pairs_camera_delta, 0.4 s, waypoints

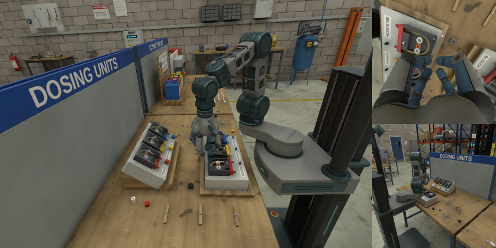R 78 107 765, 5 88 47, -87 -19 46, 23, tips 0 -21 157, 20 0 157, 0 21 157, -20 0 158. Base. Camera 612, -5 -88 -46

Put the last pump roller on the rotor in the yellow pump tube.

position x=+1 y=+1 z=+0 rotation rx=+0.1 ry=+0.0 rz=+0.0 grip=-1 thumb thumb_x=+0 thumb_y=+1 thumb_z=+0 index index_x=+0 index_y=+0 index_z=+0 middle middle_x=+0 middle_y=+0 middle_z=+0 ring ring_x=+0 ring_y=+0 ring_z=-1 | base forward=+31 left=+1 turn_left=+2.4
